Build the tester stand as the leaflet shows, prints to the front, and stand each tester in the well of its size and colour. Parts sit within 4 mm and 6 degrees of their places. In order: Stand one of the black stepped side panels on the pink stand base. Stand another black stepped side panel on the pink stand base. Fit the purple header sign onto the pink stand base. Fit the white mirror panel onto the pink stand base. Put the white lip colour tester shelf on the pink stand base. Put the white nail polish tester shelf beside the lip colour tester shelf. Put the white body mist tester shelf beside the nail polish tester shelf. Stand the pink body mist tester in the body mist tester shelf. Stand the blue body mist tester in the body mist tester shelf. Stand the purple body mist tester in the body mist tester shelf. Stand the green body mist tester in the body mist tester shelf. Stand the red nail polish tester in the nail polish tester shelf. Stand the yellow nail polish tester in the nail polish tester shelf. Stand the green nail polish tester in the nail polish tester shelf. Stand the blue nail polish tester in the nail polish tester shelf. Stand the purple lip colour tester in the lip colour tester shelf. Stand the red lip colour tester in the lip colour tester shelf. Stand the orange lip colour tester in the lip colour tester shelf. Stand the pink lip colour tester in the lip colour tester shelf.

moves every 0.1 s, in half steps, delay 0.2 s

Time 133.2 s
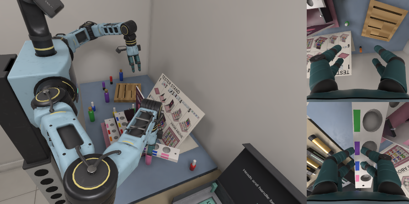C537 R503645360500600500533500594010t518486630i519513631m481513631r481486631e477581288 L479614484514599504471500596074t518545631i519455631m481455631r481546631e405578517

R424452620501580502500e580456607
R426474625501574502500e578460630
R429500631502564501500e571472641
R439532628502550501500e559494646
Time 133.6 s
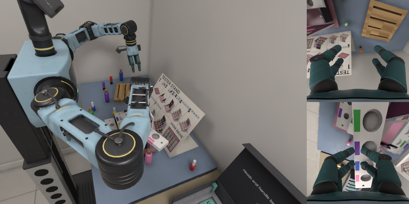C537 R492635378501600500573500568010t518486630i519513631m481513631r481486631e489575302 L479614484514599504471500596074t518545631i519455631m481455631r481546631e405578517

R449558619502534501500e544510643
R462574597
R474578575
R484570548504502499500
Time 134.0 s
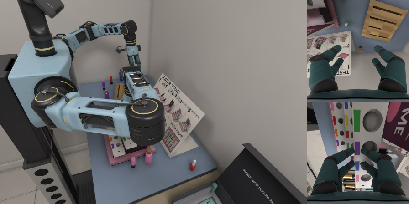C537 R482638399500600499591501542010t518486630i519513631m481513631r481486631e500573326 L479614484515599504471500596074t518545631i519455631m481455631r481546631e405578517

R490556523
R494534508
hold
hold
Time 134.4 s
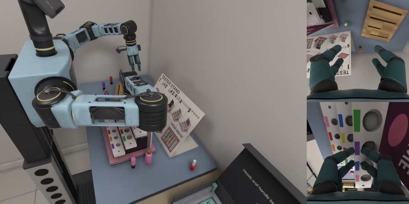C537 R479651409500600499592501539010t518486630i519513631m481513631r481486631e503579339 L479614484515599504471500596074t518545631i519455631m481455631r481546631e405579517

hold
hold
hold
R498498499
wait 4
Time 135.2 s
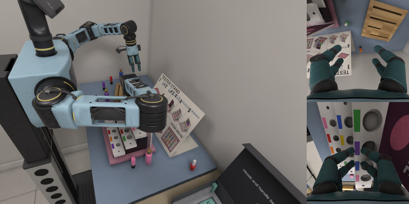C537 R479653410500600500592500539010t518486630i519513631m481513631r481486631e503579339 L479614484515599504471500596074t518545631i519455631m481455631r481546631e405579517

hold
R499498496
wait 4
R501500502501500496500
R505502503502500493500
R507504504502500493500
R507506504503500495500
